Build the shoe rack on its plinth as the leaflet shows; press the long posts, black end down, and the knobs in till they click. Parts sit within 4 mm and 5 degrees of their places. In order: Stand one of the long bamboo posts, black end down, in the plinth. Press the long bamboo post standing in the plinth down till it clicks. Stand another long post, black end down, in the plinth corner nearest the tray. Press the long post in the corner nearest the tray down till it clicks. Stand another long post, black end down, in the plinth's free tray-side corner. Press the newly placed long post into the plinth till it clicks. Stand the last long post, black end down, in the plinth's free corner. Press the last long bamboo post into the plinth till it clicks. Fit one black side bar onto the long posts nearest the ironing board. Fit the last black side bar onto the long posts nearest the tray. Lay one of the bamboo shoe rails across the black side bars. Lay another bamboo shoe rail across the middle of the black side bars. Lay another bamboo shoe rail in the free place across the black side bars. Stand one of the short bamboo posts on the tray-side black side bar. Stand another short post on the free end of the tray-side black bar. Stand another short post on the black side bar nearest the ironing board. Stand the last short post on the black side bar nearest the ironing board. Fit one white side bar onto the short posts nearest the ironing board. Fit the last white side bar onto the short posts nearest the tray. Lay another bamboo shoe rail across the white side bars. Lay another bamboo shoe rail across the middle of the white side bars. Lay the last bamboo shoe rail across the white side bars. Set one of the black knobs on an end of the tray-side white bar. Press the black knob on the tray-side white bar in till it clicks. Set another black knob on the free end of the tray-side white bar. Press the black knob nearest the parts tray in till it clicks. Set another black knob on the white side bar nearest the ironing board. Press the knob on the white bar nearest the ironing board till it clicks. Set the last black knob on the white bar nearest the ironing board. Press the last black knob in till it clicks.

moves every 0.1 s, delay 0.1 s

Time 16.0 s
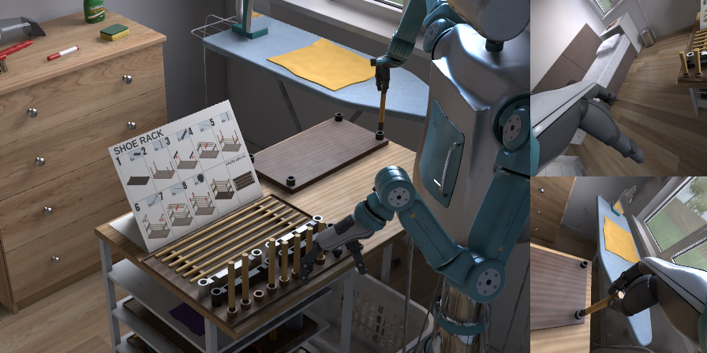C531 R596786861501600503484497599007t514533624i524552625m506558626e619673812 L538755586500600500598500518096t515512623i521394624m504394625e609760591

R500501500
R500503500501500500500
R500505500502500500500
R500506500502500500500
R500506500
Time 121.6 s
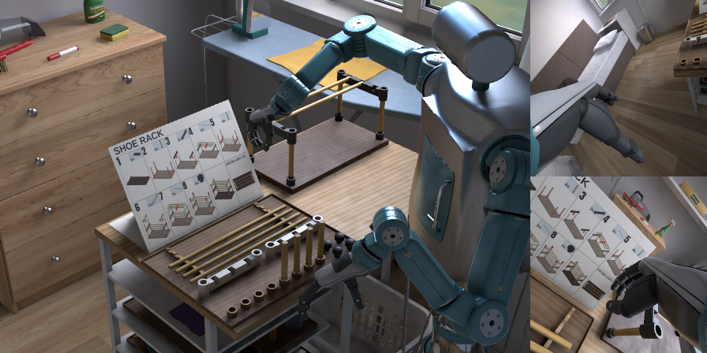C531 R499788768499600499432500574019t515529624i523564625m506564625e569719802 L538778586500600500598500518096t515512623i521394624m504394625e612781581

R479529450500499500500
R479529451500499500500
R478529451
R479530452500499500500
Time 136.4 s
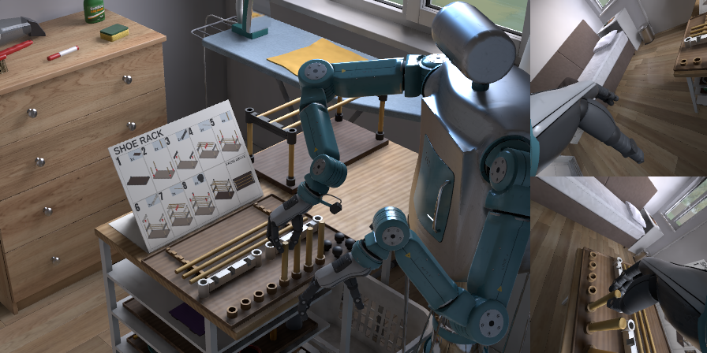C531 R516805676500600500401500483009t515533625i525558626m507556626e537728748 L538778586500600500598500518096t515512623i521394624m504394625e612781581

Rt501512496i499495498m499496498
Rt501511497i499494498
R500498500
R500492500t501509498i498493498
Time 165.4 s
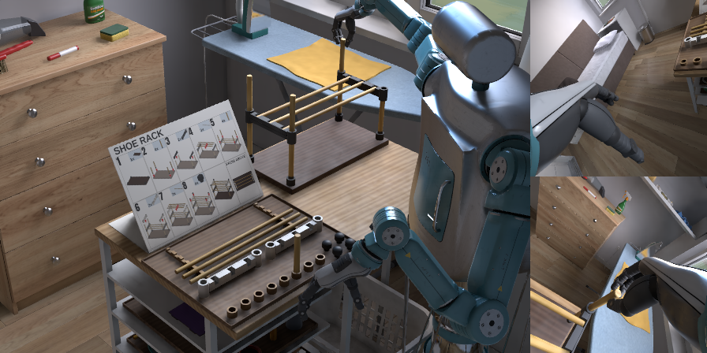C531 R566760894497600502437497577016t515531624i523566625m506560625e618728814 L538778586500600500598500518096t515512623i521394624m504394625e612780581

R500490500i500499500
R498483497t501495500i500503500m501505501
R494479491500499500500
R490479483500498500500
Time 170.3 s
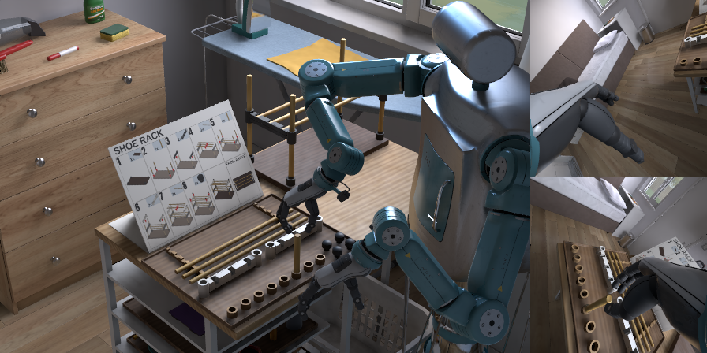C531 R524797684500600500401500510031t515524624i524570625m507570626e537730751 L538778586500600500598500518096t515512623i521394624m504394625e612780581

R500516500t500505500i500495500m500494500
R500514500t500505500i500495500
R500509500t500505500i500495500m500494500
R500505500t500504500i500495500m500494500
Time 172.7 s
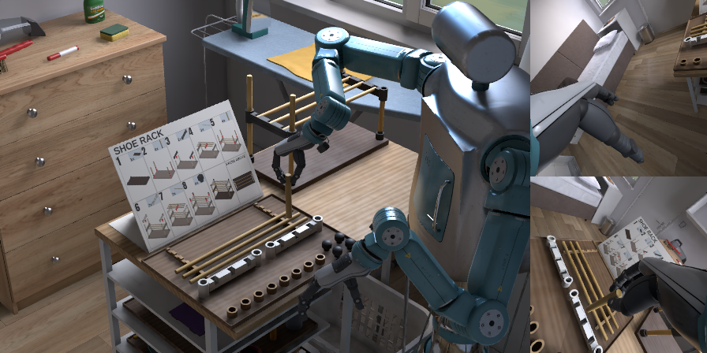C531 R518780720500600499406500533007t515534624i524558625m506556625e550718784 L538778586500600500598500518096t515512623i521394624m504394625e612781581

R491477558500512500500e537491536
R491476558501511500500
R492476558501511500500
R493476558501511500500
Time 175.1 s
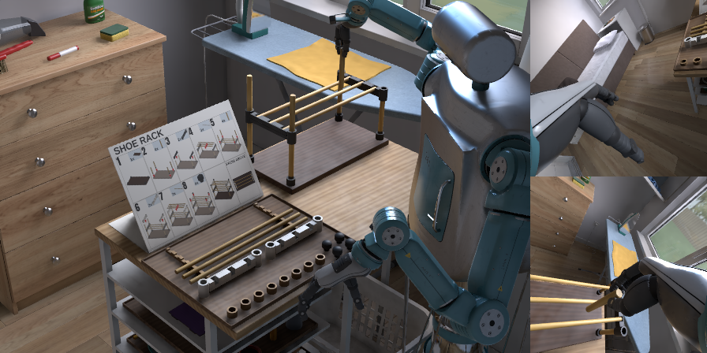C531 R565750853499600499484501599007t515534624i524558625m506556625e633732811 L538778586500600500598500518096t515512623i521394624m504394625e612780581

R541498534500519499500e507498498
R535498527500518500500e504498499
R528498519501518500500
R522499511501517499500
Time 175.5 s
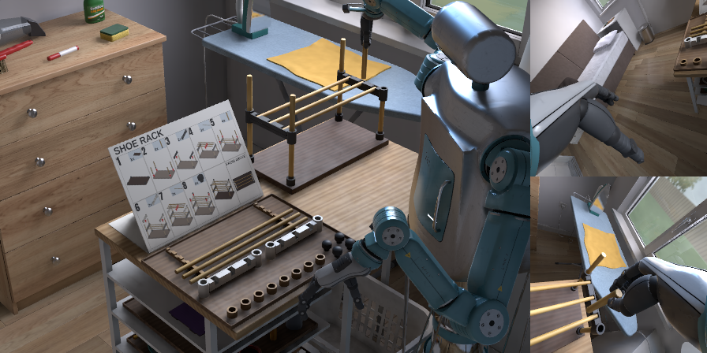C531 R582750868499600499512501599007t515534624i524558625m506556625e637732809 L538778586500600500598500518096t515512623i521394624m504394625e612780581

R518498505501518499500e504490500
R516498501500519500500e505484501
R513498494500520500500m501498500e505480500
R510498489500521500500e504479500
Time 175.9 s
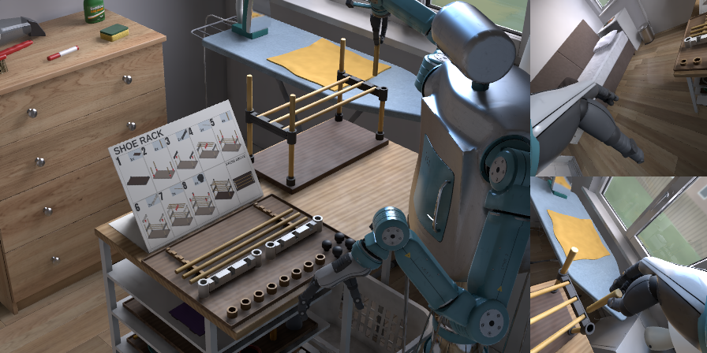C531 R591749871499600500539500592007t515534624i524558625m506556625e638728810 L538778586500600500598500518096t515512623i521394624m504394625e612780581

R508499486500521499500e502480500
R506501484500521499500e500484500
R504503486500518500500e500488500
R504503489500513500500e500489500
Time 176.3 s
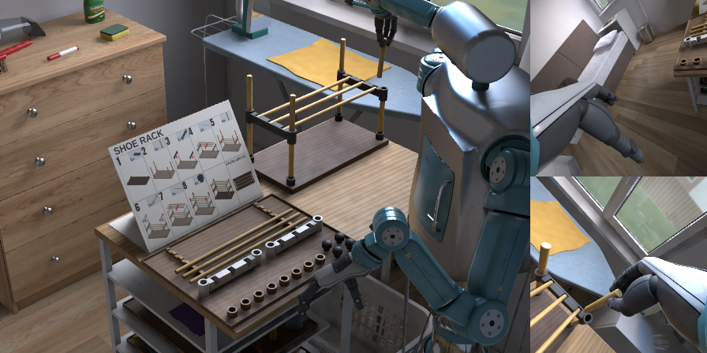C531 R595749865500600501566500575008t515534624i524558626m507556626e639719810 L538778586500600500598500518096t515512623i521394624m504394625e612780581

R502502493499507500500e499491500
R501501497499503500500
hold
hold
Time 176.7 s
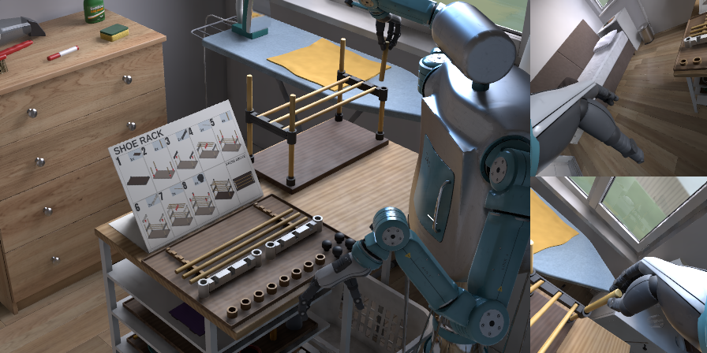C531 R596750862500600500575500566008t515534624i524558626m507556626e639716809 L538778586500600500598500518096t515512623i521394624m504394625e612781581

R500503499500501500500
R500506497500503500500
R500505497500503500500e500496500
R500503499e502493499
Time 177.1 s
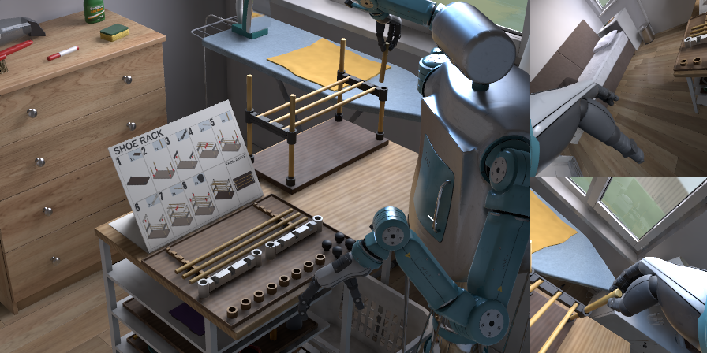C531 R596751862500600500576500564008t515534624i524558626m507556626e639717810 L538778586500600500598500518096t515512623i521394624m504394625e612781581

Re501492499
hold
hold
R500500500
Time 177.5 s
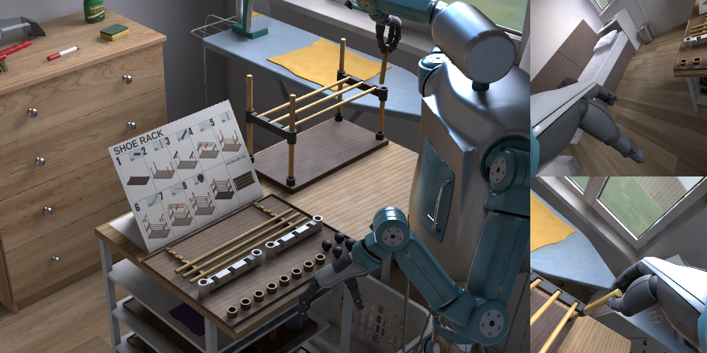C531 R596752861500600500577500563008t515534624i524558626m507556626e640714809 L538778586500600500598500518096t515512623i521394624m504394625e612781581

hold
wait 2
R500502499500500499500e500496500
R500504499501500497500e499494500
R500506499501500497500e499496500
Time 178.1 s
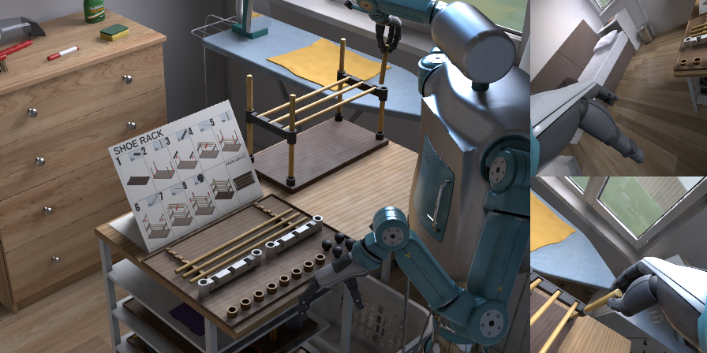C531 R596752861500600500577500564008t515534624i524558626m507556626e640713809 L538778586500600500598500518096t515512623i521394624m504394625e612780581

R500506499501500497500e499498500
R500505499501500497500e499497500
R500505499e499497500
R500506499500500499500e499498500
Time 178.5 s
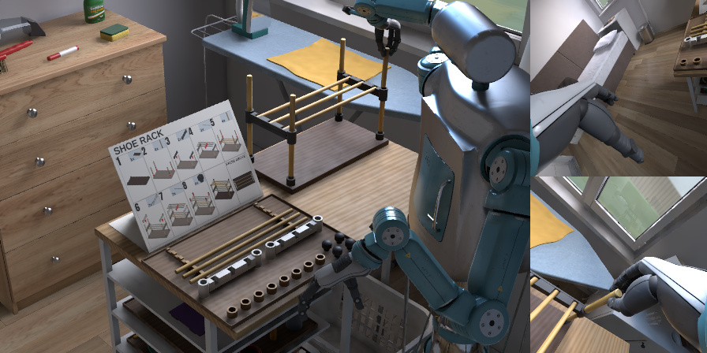C531 R597755861505600502577495563008t515534624i524558626m507556626e639712809 L538778586500600500598500518096t515512623i521394624m504394625e612780581

R500506500e499497500
R500506500
R500505500
R500505500
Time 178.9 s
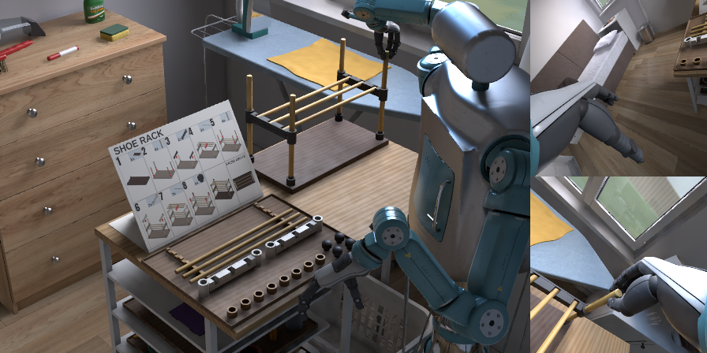C531 R597757861506600502577494563008t515534624i524558626m507556626e639711809 L538778586500600500598500518096t515512623i521394624m504394625e612780581

R500506500
R500506500e501496499
R500505500e499495500
Rt502509498m499497498
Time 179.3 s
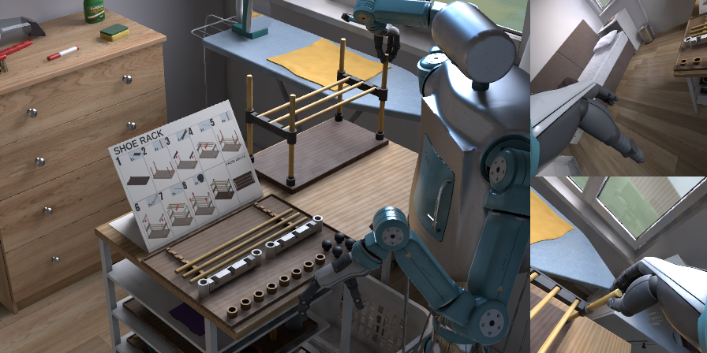C531 R596760861506600502577494563008t515534624i524558626m507556626e639710809 L538778586500600500598500518096t515512623i521394624m504394625e612780581

hold
hold
R500499500t501508498
Rt501503499i499497499m500499500e499494499
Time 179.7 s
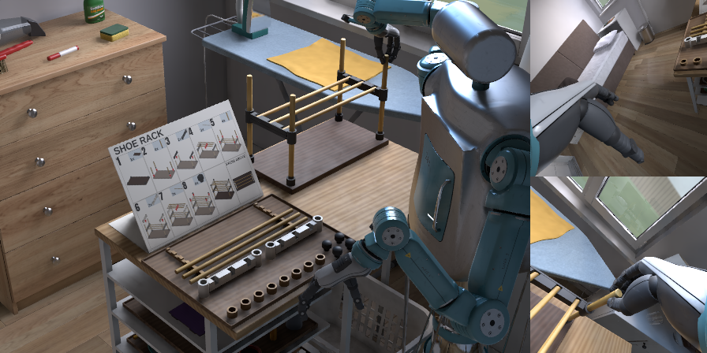C531 R597760861506600502577494563007t515534624i524558626m506556625e639710809 L538778586500600500598500518096t515512623i521394624m504394625e612780581

R500499500t500499500i500501500m501500500
Rm500501500
Rt500499500i500502500m500502500
Rt500498500i500502500m500503500
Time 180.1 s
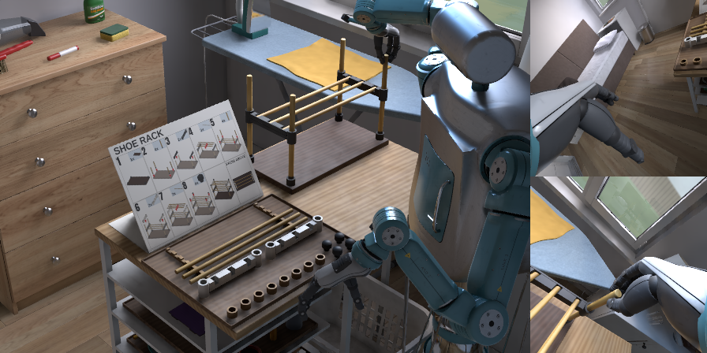C531 R596760860506600502577494563010t515532624i524559626m507556625e638708809 L538778586500600500598500518096t515512623i521394624m504394625e612781581

Rt500496500i500504500m500504500
R500499500t500495500i500505500m500507500
R500494500t500498500m500506500e500493499
R500487500t500501500i500501500m500503500e499486498
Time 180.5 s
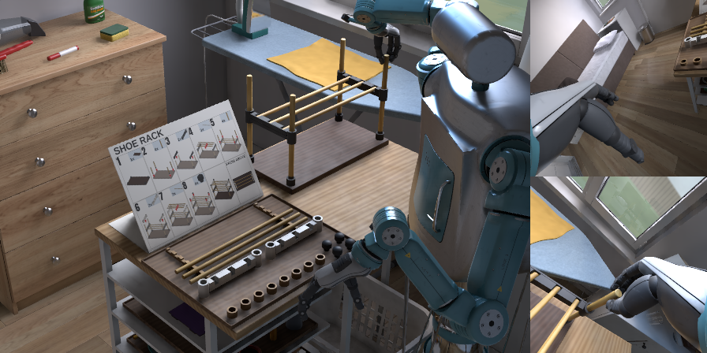C531 R596760861506600502577494563018t515529624i524564626m506561625e638708809 L538778586500600500598500518096t515512623i521394624m504394625e612781581

R499483500500497500500t500498500i500503500m500504500e500482496
R498483500500493500500e502481495
R496484500500489500500e505485494
R493485499500485500500
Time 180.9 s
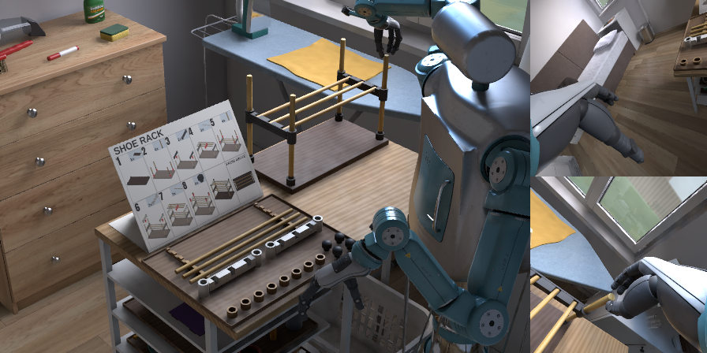C531 R596753861506600502574494567025t515527624i524567626m506567625e639701807 L538778586500600500598500518096t515512623i521394624m504394625e612780581

R489487495500483500500
R485490492500482501500
R481493486499481501500
R476495480499480500500
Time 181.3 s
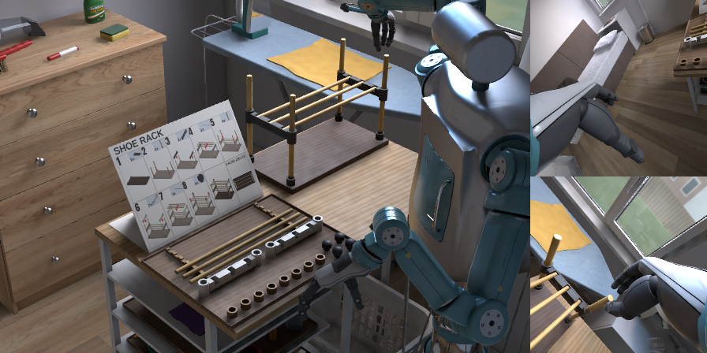C531 R591748859505600504555494583026t515526624i524568626m506568625e642698805 L538778586500600500598500518096t515512623i521394624m504394625e612780581

R470497472500478501500
R465498464500477501500
R463498457499476501500
R463498454498476500500
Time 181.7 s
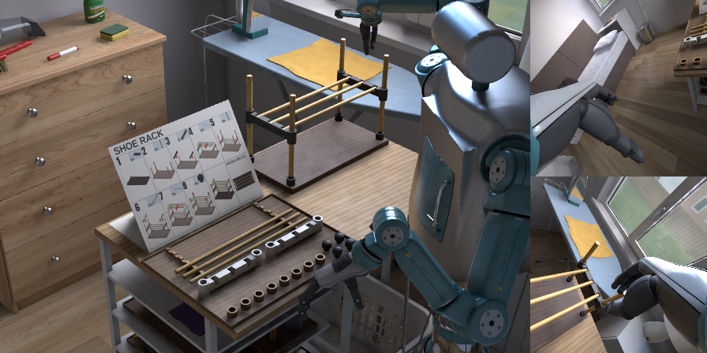C531 R579746847503600505526495597027t515526624i524568626m506568625e643698805 L538778586500600500598500518096t515512623i521394624m504394625e612780581

R462498454499475500500
R461499453499475500500
R460499453498475501500e478509511
R460499454498475501500e473510511
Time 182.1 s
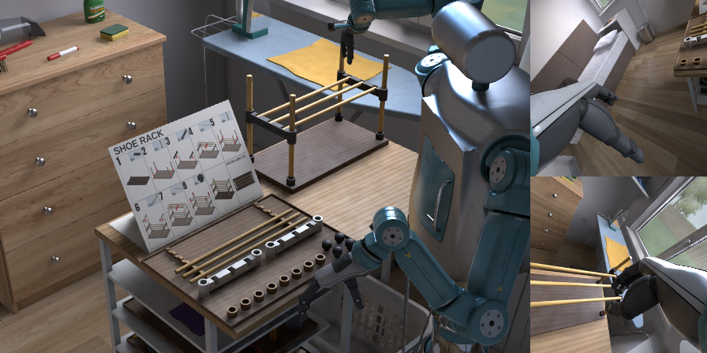C531 R562745827502600505488496599027t515526624i524568626m506568625e637699807 L538778586500600500598500518096t515512623i521394624m504394625e612780581

R459499454499475500500e468511512
R459500453499475500500
R459500452498475500500
R460501451498476500500
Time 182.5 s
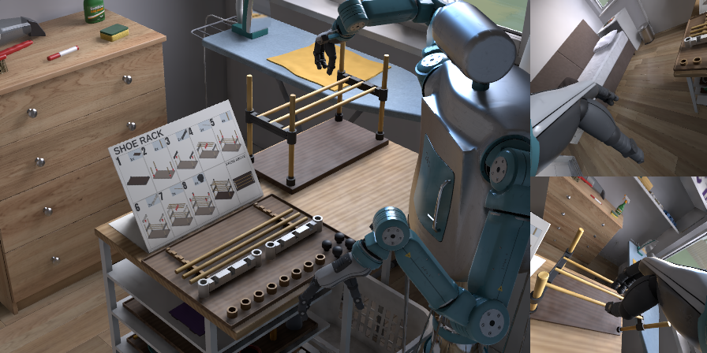C531 R544745806500600503452497588027t515526624i524568626m506568625e623704812 L538778586500600500598500518096t515512623i521394624m504394625e612780581

R463505452499480500500
R467508453499484500500
R472514455499489500500
R478522458499494500500
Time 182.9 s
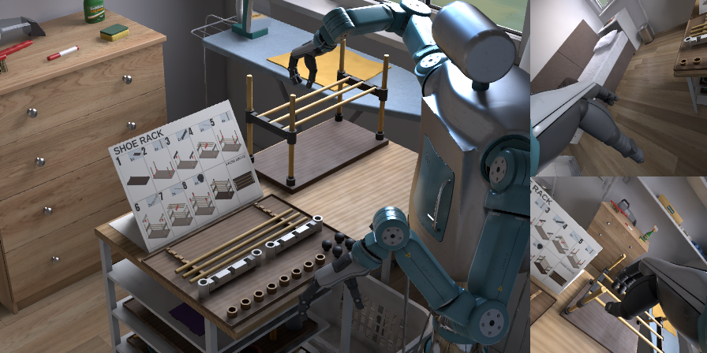C531 R528747785500600502428499569027t515526624i524568626m506568625e601712814 L538778586500600500598500518096t515512623i521394624m504394625e612780581

R482531459
R485539458500501500500e456529483
R490545458500502500500e460530479
R495547458500503501500e465532477
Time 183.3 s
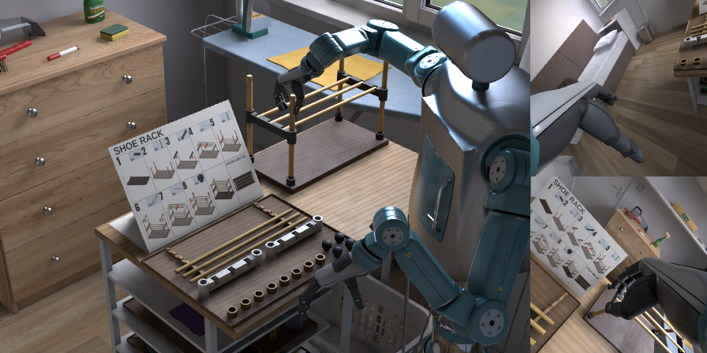C531 R519760767500600501425500566027t515526624i524568626m506568625e581724808 L538778586500600500598500518096t515512623i521394624m504394625e612780581

R502550458499503500500
R506549459499502500500
R509549459500502500500
R511549460500502500500
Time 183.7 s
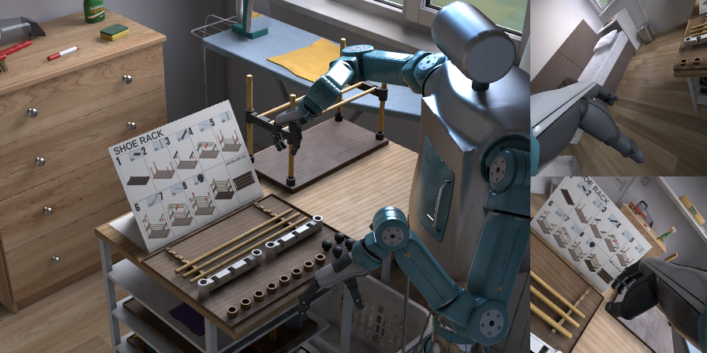C531 R519781749500600500427500569027t515526624i524568626m506568625e567739798 L538778586500600500598500518096t515512623i521394624m504394625e612780581

R512549461499502500500
R513549462499502500500
R511546468500502500500e495528471
R509540475e498522476
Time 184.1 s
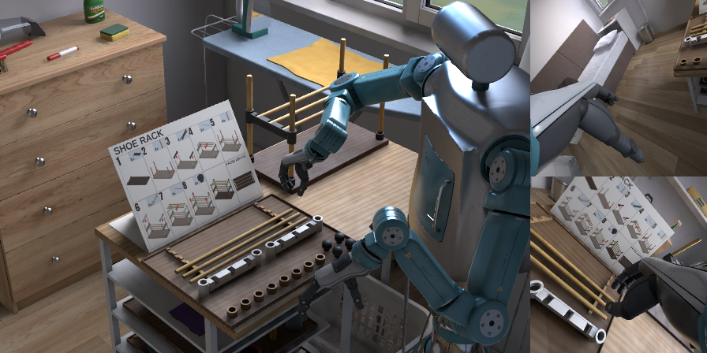C531 R524802731500600500430500571027t515526624i524568626m506568625e562756783 L538778586500600500598500518096t515512623i521394624m504394625e612780581

R506531484500501500500e501516484
R504522491e502511491
R501512496
R500506499
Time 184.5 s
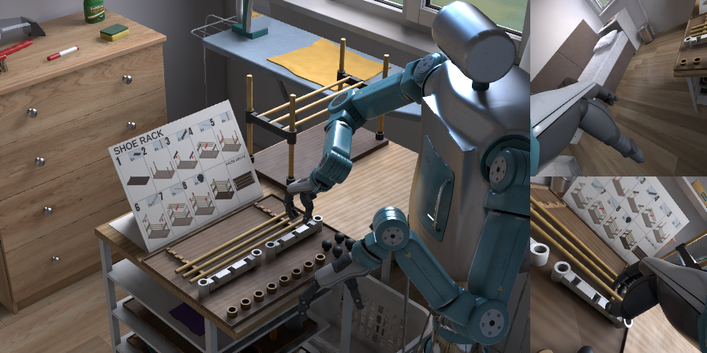C531 R527816724500600500431500572027t515526624i524568626m506568625e561763775 L538778586500600500598500518096t515512623i521394624m504394625e612780581

R500502500
hold
R500500500
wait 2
R500503501
